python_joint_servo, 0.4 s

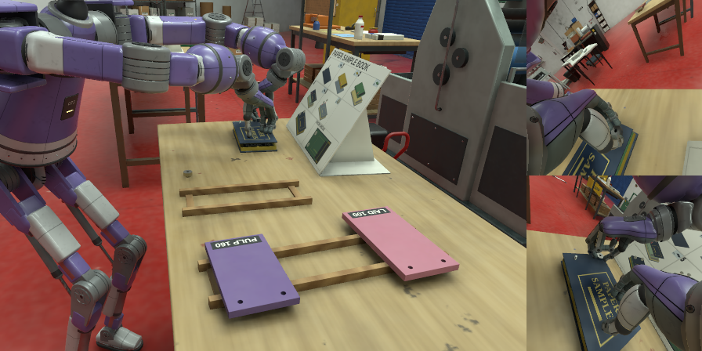R joints 114 -3 -96 74 -102 47 -165, 503 223 45, 0 0 -100, 41 91 0, 46, tips 15 17 125, 21 77 125, 4 77 125, -12 78 122. L joints 121 48 -106 71 105 -113 -167, 472 353 49, 0 -1 -100, 98 -18 0, 14, tips 16 -32 124, 24 -62 125, 6 -61 125, -10 -43 56. Torso joints 394. Base. Camera 846 -886 419, -25 88 -41, 96 29 3
right.servo_j([1.993, -0.044, -1.674, 1.294, -1.788, 0.825, -2.876])
right.gripper.move(0.046)
right.move_thumb(0.015, 0.017, 0.125)
right.move_index(0.021, 0.077, 0.125)
right.move_middle(0.004, 0.077, 0.125)
right.move_ring(-0.012, 0.078, 0.122)
left.servo_j([2.116, 0.833, -1.851, 1.248, 1.832, -1.971, -2.912])
left.gripper.move(0.014)
left.move_thumb(0.016, -0.032, 0.124)
left.move_index(0.024, -0.062, 0.125)
left.move_middle(0.006, -0.061, 0.125)
left.move_ring(-0.010, -0.043, 0.056)
torso.move(0.394)
base.move(0.000, 0.000, 0.000)

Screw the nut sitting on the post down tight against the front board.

right.servo_j([1.983, -0.044, -1.682, 1.291, -1.797, 0.816, -2.873])
right.gripper.move(0.047)
right.move_thumb(0.016, 0.016, 0.125)
right.move_index(0.021, 0.079, 0.125)
right.move_ring(-0.012, 0.077, 0.122)
left.servo_j([2.073, 0.875, -1.799, 1.125, 2.026, -1.907, -2.547])
left.gripper.move(0.020)
left.move_thumb(0.016, -0.029, 0.124)
left.move_index(0.024, -0.065, 0.125)
left.move_middle(0.006, -0.064, 0.125)
